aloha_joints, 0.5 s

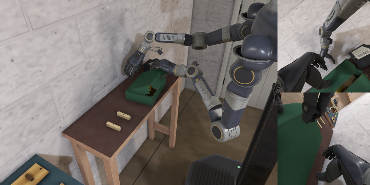R joints 16 66 -57 47 77 -64 -72, 671 -67 95, 30 -4 -95, 13 99 0, 56, tips 15 11 124, 21 82 126, 4 82 126, -12 83 122, -27 85 109. L joints -15 7 -28 108 -38 -45 39, 505 -46 152, 64 -18 -74, -72 20 -67, 56, tips 15 -11 125, 21 -82 125, 4 -82 126, -12 -83 122, -28 -85 109. Torso joints 619. Base. Camera 147 944 767, 36 -73 -58, -91 -42 -4
[-0.261, 0.128, -0.488, 1.882, -0.669, -0.789, 0.673, 0.59, 0.015, -0.011, 0.125, 0.021, -0.082, 0.125, 0.004, -0.082, 0.126, -0.012, -0.083, 0.122, -0.028, -0.085, 0.109, 0.272, 1.159, -0.993, 0.813, 1.344, -1.119, -1.250, 0.58, 0.015, 0.011, 0.124, 0.021, 0.082, 0.126, 0.004, 0.082, 0.126, -0.012, 0.083, 0.122, -0.027, 0.085, 0.109, 0.619, 0.000, 0.000, 0.000]

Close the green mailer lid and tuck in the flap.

[-0.261, 0.126, -0.488, 1.879, -0.672, -0.782, 0.677, 0.58, 0.016, -0.011, 0.124, 0.021, -0.082, 0.125, 0.004, -0.082, 0.126, -0.012, -0.083, 0.122, -0.027, -0.085, 0.109, 0.175, 1.128, -0.972, 0.670, 1.346, -1.027, -1.333, 0.58, 0.015, 0.011, 0.124, 0.021, 0.082, 0.126, 0.004, 0.082, 0.126, -0.012, 0.083, 0.122, -0.027, 0.084, 0.109, 0.619, 0.000, 0.000, 0.000]
